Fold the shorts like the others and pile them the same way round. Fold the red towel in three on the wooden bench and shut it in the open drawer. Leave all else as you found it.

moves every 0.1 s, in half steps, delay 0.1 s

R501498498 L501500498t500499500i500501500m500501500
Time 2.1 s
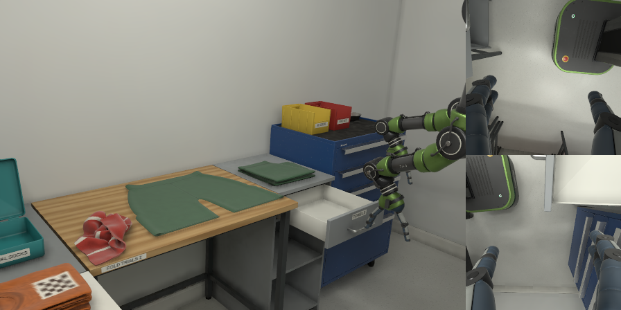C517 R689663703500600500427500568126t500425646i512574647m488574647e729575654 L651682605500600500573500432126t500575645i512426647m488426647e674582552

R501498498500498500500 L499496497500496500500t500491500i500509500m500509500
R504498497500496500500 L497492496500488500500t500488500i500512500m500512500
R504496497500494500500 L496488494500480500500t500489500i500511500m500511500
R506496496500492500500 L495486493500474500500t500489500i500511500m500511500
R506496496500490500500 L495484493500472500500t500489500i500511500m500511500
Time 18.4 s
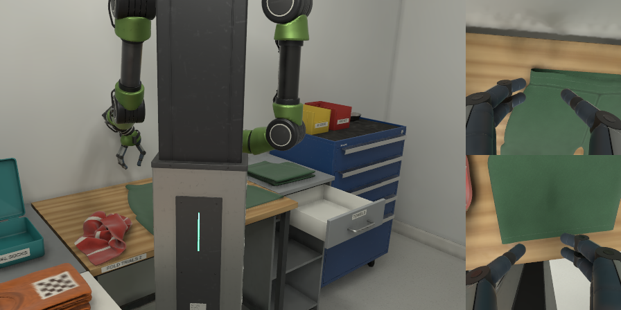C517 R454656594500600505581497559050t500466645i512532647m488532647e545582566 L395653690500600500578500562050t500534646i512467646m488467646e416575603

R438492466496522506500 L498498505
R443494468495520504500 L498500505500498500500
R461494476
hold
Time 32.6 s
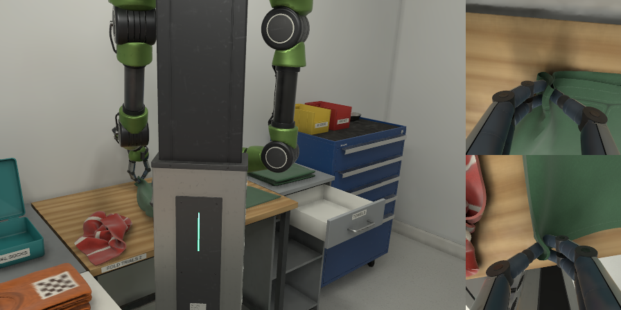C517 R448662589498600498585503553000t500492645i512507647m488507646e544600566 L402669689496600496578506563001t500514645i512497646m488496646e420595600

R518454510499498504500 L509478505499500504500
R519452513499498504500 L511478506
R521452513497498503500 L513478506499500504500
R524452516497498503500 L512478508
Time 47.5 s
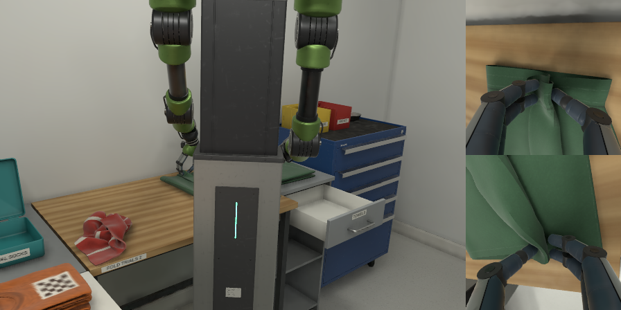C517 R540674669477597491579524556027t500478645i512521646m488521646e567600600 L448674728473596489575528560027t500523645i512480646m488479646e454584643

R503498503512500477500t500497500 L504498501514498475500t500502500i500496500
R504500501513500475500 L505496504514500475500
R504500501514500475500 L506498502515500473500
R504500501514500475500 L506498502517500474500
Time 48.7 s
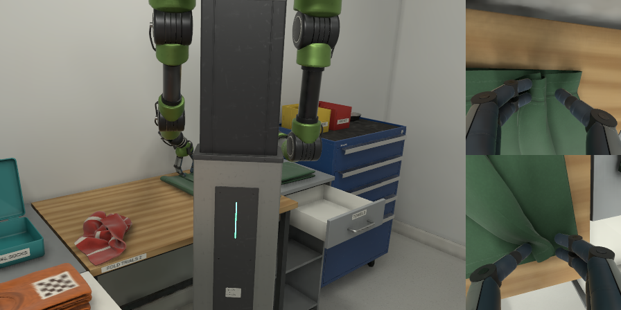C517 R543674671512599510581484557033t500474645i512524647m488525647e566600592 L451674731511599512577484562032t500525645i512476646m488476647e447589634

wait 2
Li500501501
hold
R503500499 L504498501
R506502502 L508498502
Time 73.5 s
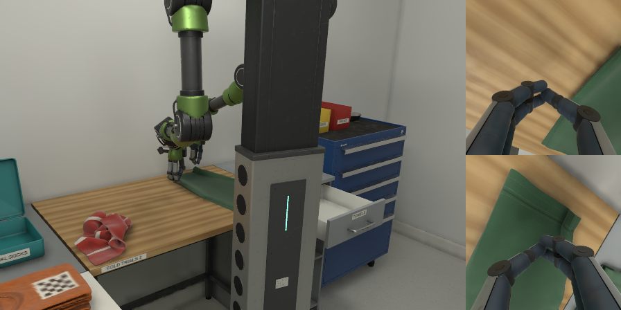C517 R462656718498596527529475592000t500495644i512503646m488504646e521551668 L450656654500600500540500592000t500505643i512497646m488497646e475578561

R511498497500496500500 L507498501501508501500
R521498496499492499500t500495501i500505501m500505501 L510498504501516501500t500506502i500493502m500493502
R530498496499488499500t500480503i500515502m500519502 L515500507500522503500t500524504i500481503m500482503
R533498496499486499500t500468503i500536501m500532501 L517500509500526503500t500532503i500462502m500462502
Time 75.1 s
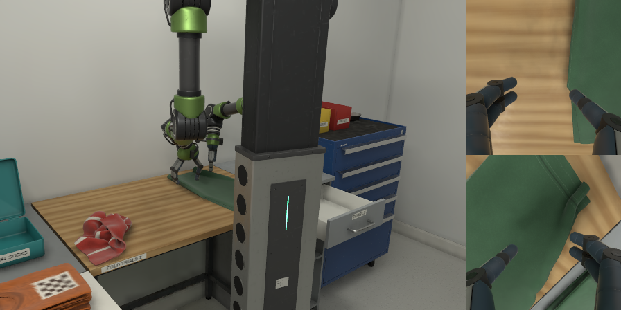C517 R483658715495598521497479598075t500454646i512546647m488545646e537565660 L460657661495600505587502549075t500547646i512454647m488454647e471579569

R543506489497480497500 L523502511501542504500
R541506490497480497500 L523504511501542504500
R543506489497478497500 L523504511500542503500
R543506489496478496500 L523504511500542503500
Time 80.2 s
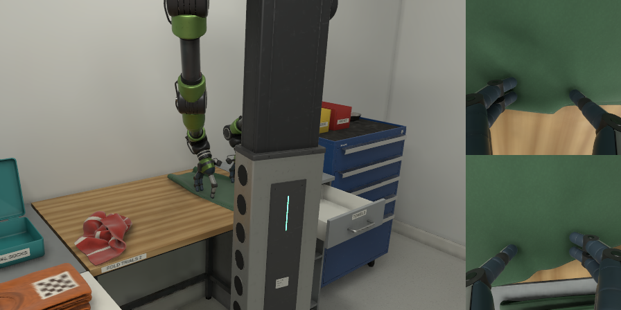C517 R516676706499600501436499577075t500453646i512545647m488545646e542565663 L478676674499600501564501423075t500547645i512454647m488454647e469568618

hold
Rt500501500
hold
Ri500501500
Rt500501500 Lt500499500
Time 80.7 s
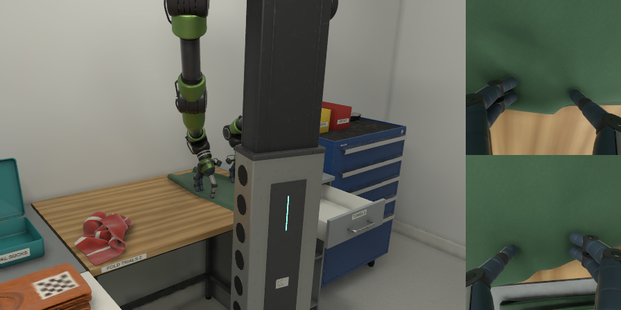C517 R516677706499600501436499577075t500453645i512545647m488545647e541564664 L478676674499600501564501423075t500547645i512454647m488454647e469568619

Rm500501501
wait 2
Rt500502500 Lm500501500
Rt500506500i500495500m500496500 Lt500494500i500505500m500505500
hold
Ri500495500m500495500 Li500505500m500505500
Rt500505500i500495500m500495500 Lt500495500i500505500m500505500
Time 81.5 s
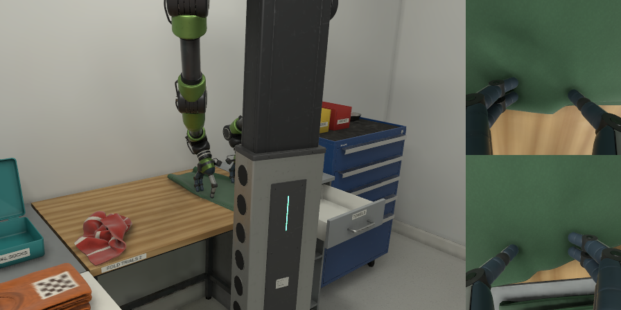C517 R516677706499600501436498577070t500455645i512542647m488542647e541565664 L478676674499600501564501423069t500544645i512457646m488457646e469568619

Rt500505500i500495500m500495500 Lt500495500i500505500m500505500
R503502494t500505500i500495500m500495500 Lt500495500i500505500m500505500
Rt500505500i500495500m500495500 Lt500495500i500505500m500505500
R503504494t500505500i500495500m500495500 Lt500495500i500505500m500505500
Rt500505500i500495500m500495500 Li500505500m500505500
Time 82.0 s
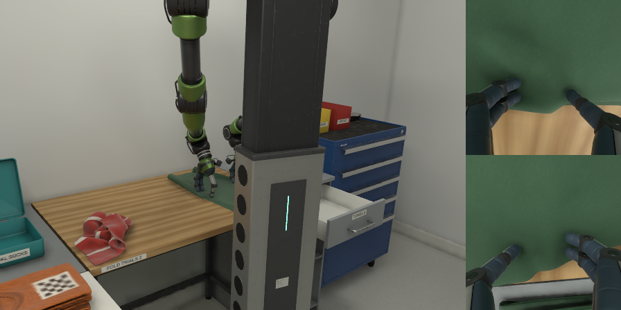C517 R516677706499600501436498577062t500459645i512538647m488538647e542565664 L478676674499600501564501423062t500540645i512461646m488461646e469568619

Rt500505500i500495500m500495500 Lt500495500i500505500m500505500
Ri500495500m500495500 Lt500495500i500505500m500505500
Rt500505501i500495500m500495500 Li500505500m500505500
Rt500500501i500495500m500495500 Lt500495500i500505500m500505500
Ri500495500m500495500 L501504496t500495500i500505500
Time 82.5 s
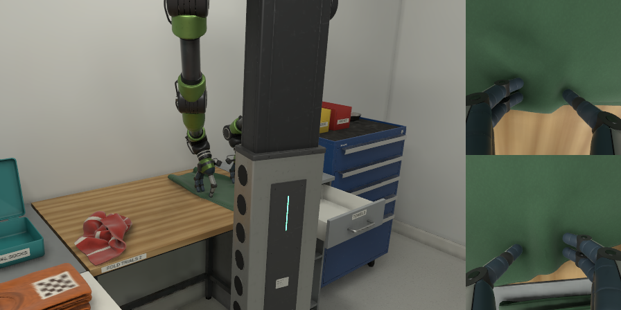C517 R516676706499600501436498577057t500461646i512535647m488534647e542565664 L478677675499600502564502423055t500536645i512464647m488464646e469568619

Ri500495500m500495500 Li500505500m500505500
R504504496i500495500m500495500 Lt500495500i500505500
Ri500495500m500495500 L500506494i500499500m500499500
Ri500495500m500495500 Lt500495500i500499500
Ri500495500m500495500 L500504494
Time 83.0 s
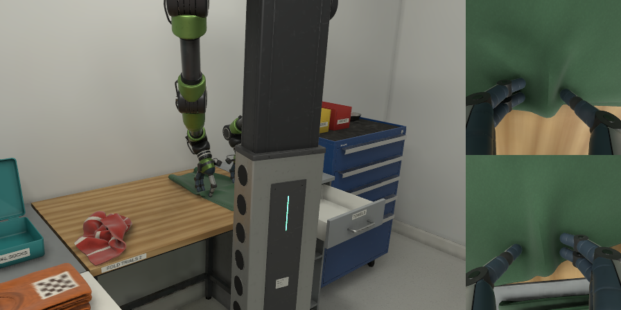C517 R516676706499600501436498577054t500460646i512531647m488530647e541565664 L478677675499600502564502423049t500532645i512466646m488465646e469568619

Ri500494500m500495500 Lt500496500
Rm500495500 Lt500495500
Ri500494500m500494500
Ri500494500m500494500 Lt500495500
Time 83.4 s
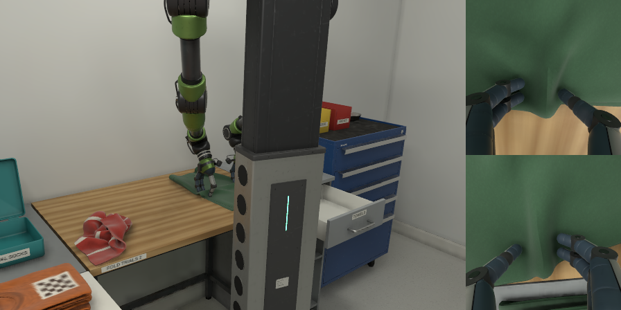C517 R516676706499600501436498577050t500460646i512527647m488526647e541564664 L478677675499600502564502423047t500529645i512465646m488465646e469568619

Ri500494500m500494500 Lt500495500
Ri500494500m500494500
Ri500494500m500494500 Lt500495500
Ri500493500m500494500 Lt500495500
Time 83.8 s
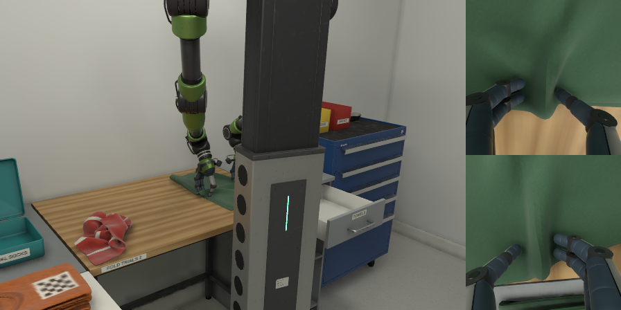C517 R516676706499600501436498577045t500460646i512522647m488521647e541565664 L478677675499600502564502423043t500525645i512465646m488465646e469568619

Ri500493500m500494500 Lt500495500
Ri500493499m500494499 Lt500495500
Ri500493499m500494499 Lt500495500
R504504493i500493499m500494499 Lt500495500
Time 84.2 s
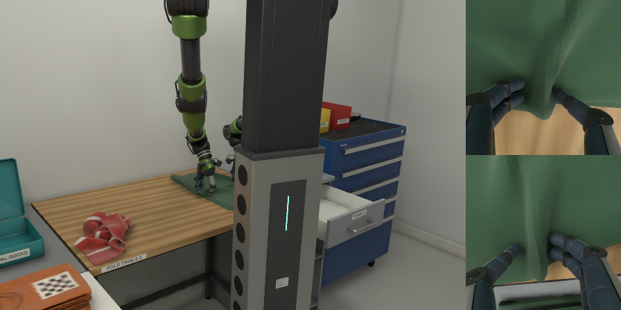C517 R516676706499600501436498577039t500460646i512517647m488515647e541565664 L478677675499600501564502423039t500521646i512465646m488465646e469568619

Rm500495500 Lt500495500
Ri500494500m500496501 Lt500495500
Ri500494500m500496500 Lt500494500
R503506494i500494500m500494500
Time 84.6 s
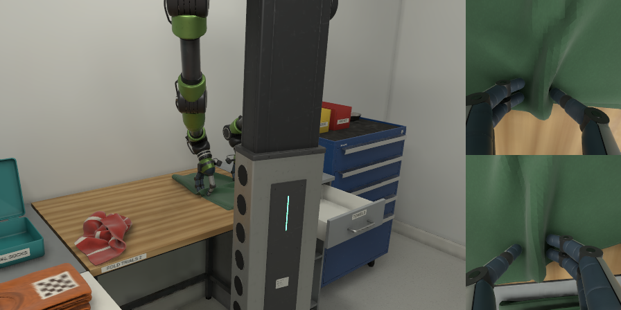C517 R516676706499600501436498577034t500460646i512512647m488510647e542565664 L478677675499600501564502423035t500517646i512465646m488465646e469568619

Ri500493500m500494500 Lt500494499
Ri500493499m500495500 Lt500494499
Ri500493499m500494500 L499502496
R506504494i500498499m500499500 L499504496t500495500
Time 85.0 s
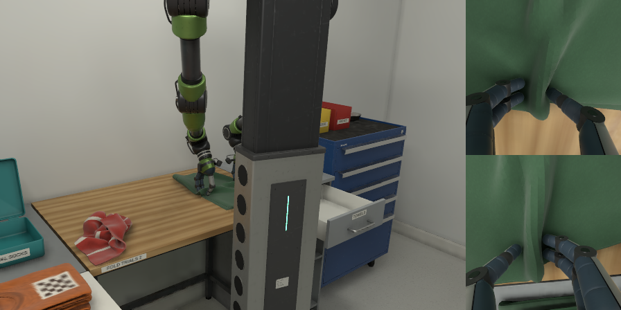C517 R515676706499600501436498577029t500460646i512506647m488504647e541564664 L478677675499600502564502423029t500512645i512465646m488465646e469568619

Rt500510498i500492496m500494496 Lt500496500
Rt500520496i500486493m500488493 Lt500495500
Rt500526493i500482491m500483491 Lt500495500
R503504497t500521494i500484492m500485493 Lt500495500
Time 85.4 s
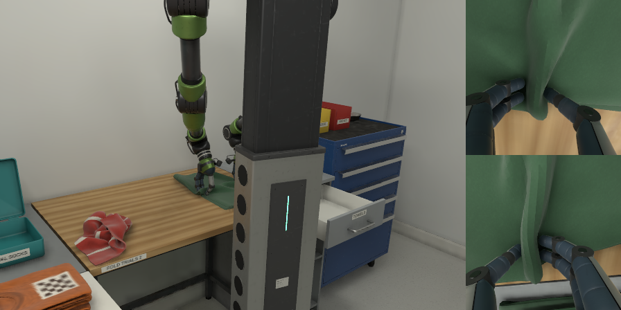C517 R516677706499600501436499577010t500470644i512498644m488496643e541565664 L478677675499600502564502423025t500507646i512465646m488465646e469568619

Rt500518495i500486494 Lt500495500
Rm500489495 Lt500496498i500504500m500504500
R503504497 Lt500488493i500512498m500511499
Rt500519495 Lt500481488i500519496m500518497
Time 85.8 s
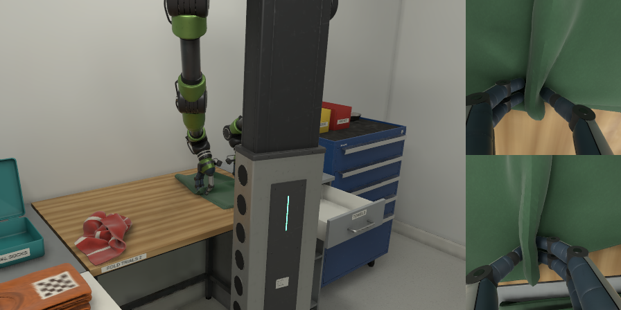C517 R516677706499600501436498577005t500472643i512495644m488494643e541564664 L478677675499600502564502423019t500503645i512467646m488466646e469568619

R504506496t500519494 Lt500481488i500518496m500518496
Lt500486492i500514497m500516497
R503504494 L501504493i500514497m500514497
hold
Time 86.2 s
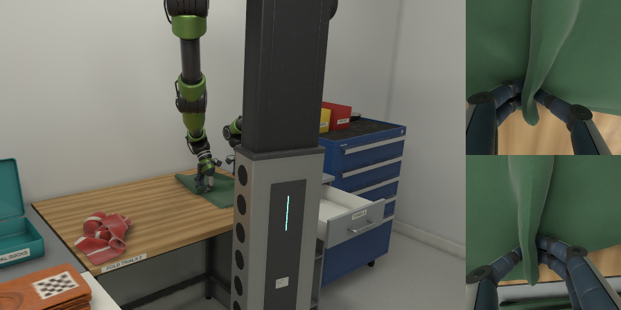C517 R516677706499600501436499577005t500472644i512495644m488494643e541564665 L478677675499600502564502423004t500494640i512474645m488473645e469568619

Lt500486492i500515497m500514497
L499506493
Li500515496
Li500516496m500515496
L500504494
hold
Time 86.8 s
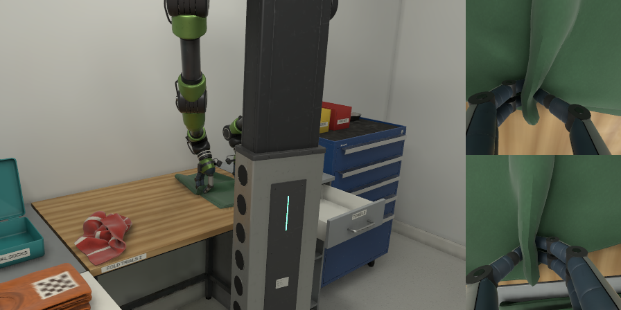C517 R516677706499600501436499577005t500472644i512495644m488494643e541564664 L478677675499600502564502423003t500494641i512474645m488473645e469568619

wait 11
R504506496
hold
R504504496
hold
hold
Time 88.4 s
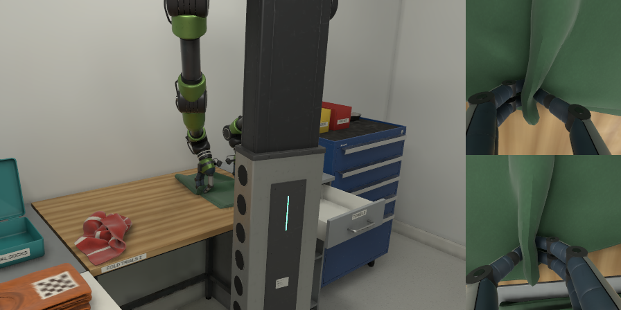C517 R516677706499600501436499577005t500472644i512495644m488494643e541564664 L478677675499600502564502423003t500494641i512474645m488473645e469567619

hold
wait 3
R503496497 L500494492500500500500
R503486497503500500500 L500486492
R503476497504500501500 L500476492501500501500
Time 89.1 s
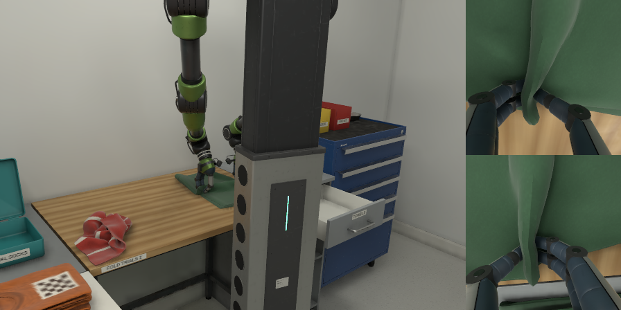C517 R516676706499600501436499577005t500472644i512495644m488494643e541565664 L478677675499600502564502423003t500494641i512474646m488473645e469568619

R501470496506500503500 L501470496m500515496
R501464496 L503466494503502503500
R500462497504500504500 L503466494503502503500
R501462499508498506500 L501466496507500507500
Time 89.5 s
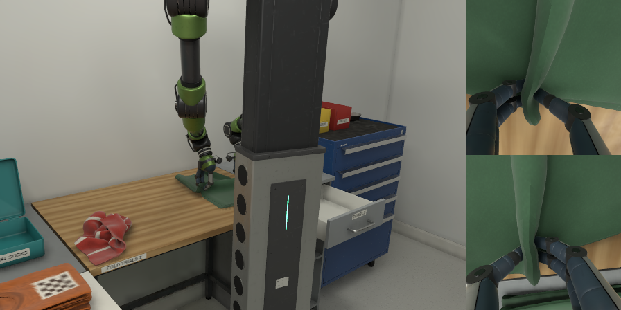C517 R516672706498600503437496577004t500473643i512494643m488494643e547570655 L478672674498600503564504423003t500494641i512474646m488474645e470572610

R500464500511500509500 L500466494510500510500
R501464499514500511500 L500466494514500511500
R501462499517500514500 L501468493515500513500
R503462497518500516500 L504470493517500514500
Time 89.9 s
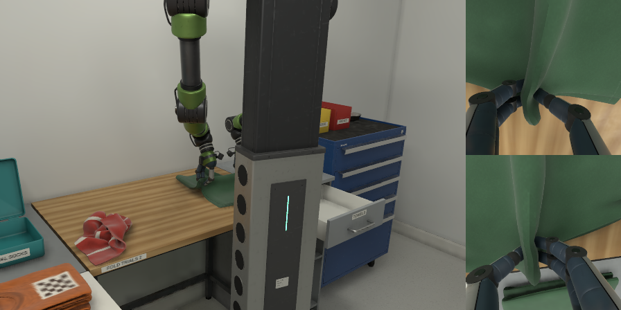C517 R516666707493599509437488577004t500473643i512494644m488494643e553574647 L478667674493599508563511423003t500494641i512474646m488474645e471575602

R501462499520500514500 L504470493518500516500
R500462500520500514500t500518494 L503470494520500514500
R500460500520500514500 L501468493520500514500
R500460500518500516500 L501468493520500514500
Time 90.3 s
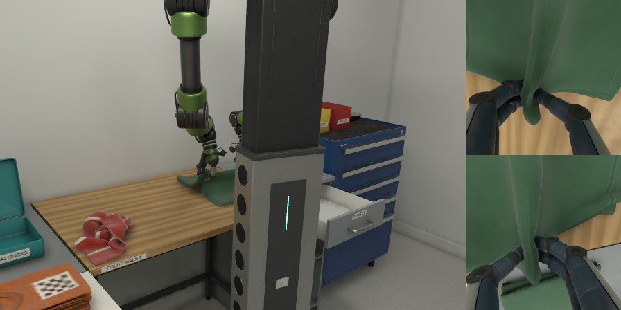C517 R516661707485597518438477575004t500473643i512494644m488494643e557577640 L478662673485597517562522425003t500494641i512474646m488474646e471577595

R501460499518500516500 L501466493518500516500
R501458499518500516500 L504466493518500516500
R501458499518500513500 L503464494518500516500
R500456500518500513500 L503462494517500514500i500517495
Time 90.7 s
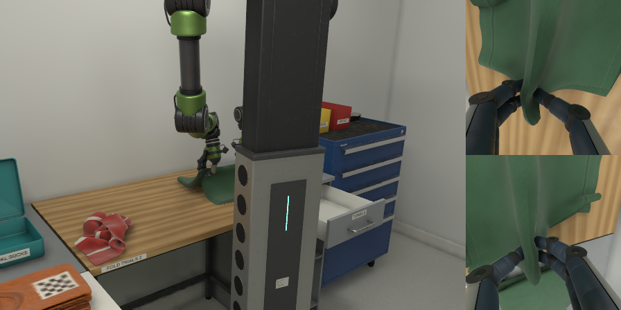C517 R515653707476593529441462572004t500473643i512494644m488494644e564579631 L479656673476593528559537428003t500493641i512473646m488474646e472579585

R499456499517500511500 L501462493515500513500
R499458499515500513500 L503462494517500511500
R499458499514500511500 L501464493514500511500
R501460499514498511500 L501464496514500511500
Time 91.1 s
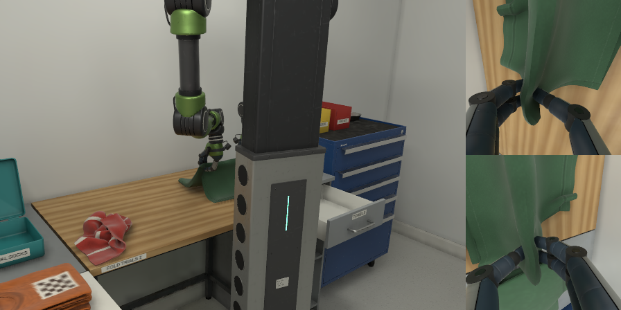C517 R515646707470588537444452568004t500473643i512494644m488494644e567579625 L479650672470588536556547432003t500493641i512473646m488474646e471579579

R500458500514498511500 L500464494514500511500
R501460499514500511500 L501464496513500510500
R499462499513500510500 L503466494513500510500
R500466497511500509500 L503468494511498509500
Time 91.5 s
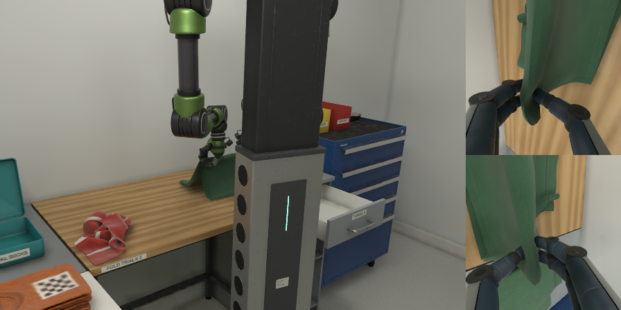C517 R515640708464583543447444564004t500474643i512495644m488494644e570579620 L479644672465583543553555435002t500493641i512473646m488474646e471579575

R499468499510500507500 L501472496511500509500
R501478499 L501480496
R501486499504500504500
L500494497
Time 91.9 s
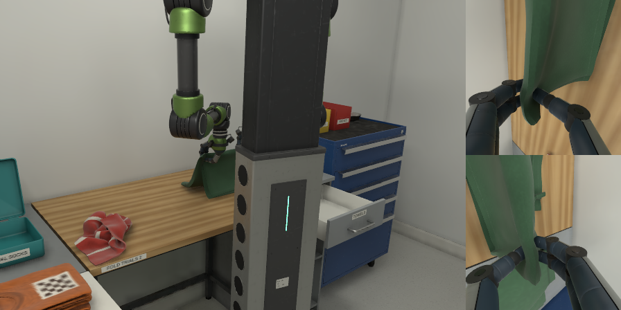C517 R515635708461579547449439561004t500474643i512495644m488494644e571579618 L479640672461580547550561438002t500493641i512473646m488474646e470579573

hold
hold
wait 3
R499482499 L500484497501498501500
R499466499 L501468499
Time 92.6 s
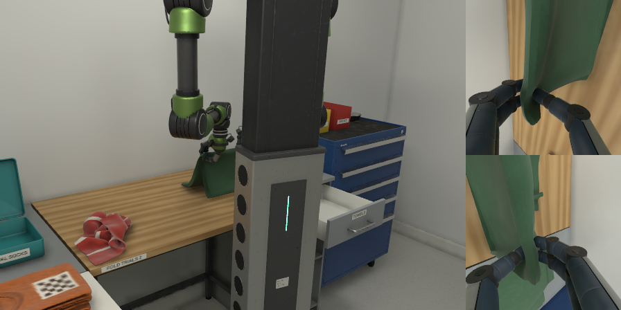C517 R515635708461579548450438561004t500474643i512495644m488494644e572579618 L479640672461579547550561439002t500493641i512473646m488474646e470579573

R499450499503500500500 L501452499503500503500
R500446500 L500446500
R500442500 L500444500503500503500
R499442501503500503500 L499444501
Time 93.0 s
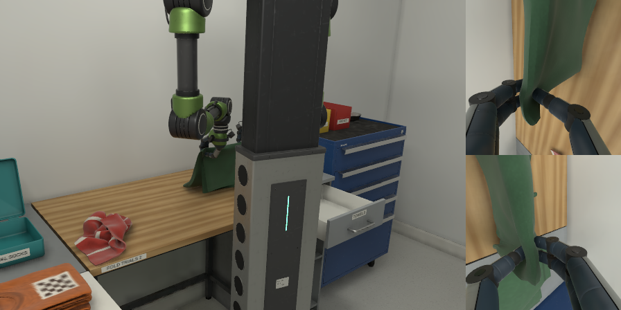C517 R514628708461578548450438560004t500474643i512495644m488494644e572579618 L479633672460578548550562439002t500493641i512473646m488474646e470579573

R497444503 L499444501503498503500
R496446504503500503500 L497446503503498503500
R494450506 L496450504503498503500
R491454508 L493454507504500501500
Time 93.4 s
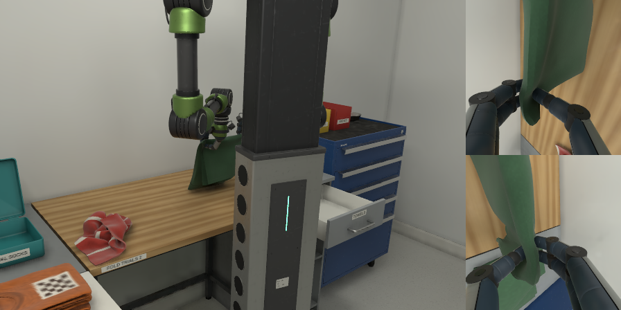C517 R514619709460577549451436559004t500474643i512495644m488494644e571579619 L479624673459577548549563440002t500493641i512473646m488474646e470579574

R484458515 L486458514
R476458527 L479460524501500501500
R467460538 L469462537
R460464548 L460464548
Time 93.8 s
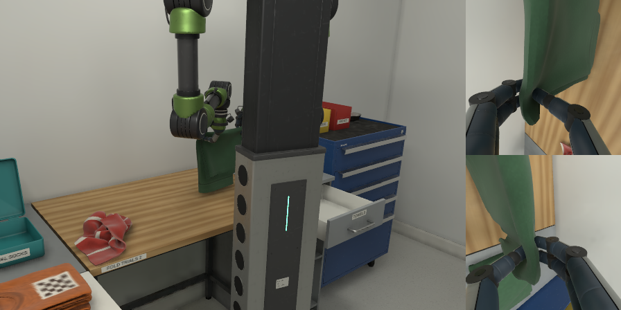C517 R511612712459577550451436559004t500474643i512495644m488494644e568579625 L477617676459577550549564441002t500493641i512473646m488474646e471579577

R453468555 L453468555
R450472560 L450470558
R450476560 L450476558
R453480558 L451482556
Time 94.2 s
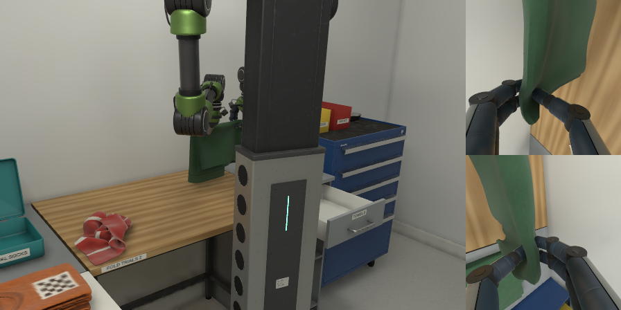C517 R503607721459577549451436559004t500474643i512495644m488494644e560578636 L469612685459577549549564441002t500493641i512473646m488474646e472579585

R454486553 L454488553
R456490552 L457490551
R457492551 L459492549
R459492549 L459492549
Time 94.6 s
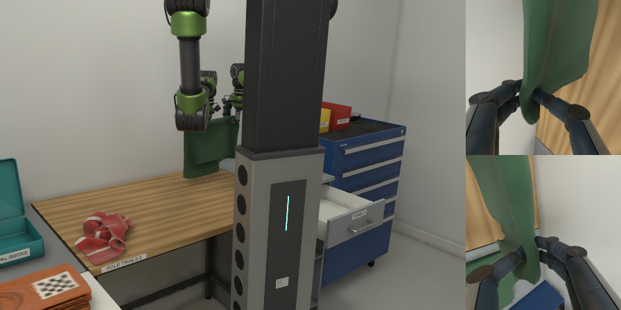C517 R496605731459577549451436559004t500474643i512495644m488494644e554575645 L461611694459577549549564441002t500493641i512473646m488474646e471577594

R459494549 L457494548
R460494548 L457494548
R460494548 L459494546
R463494545 L461494546
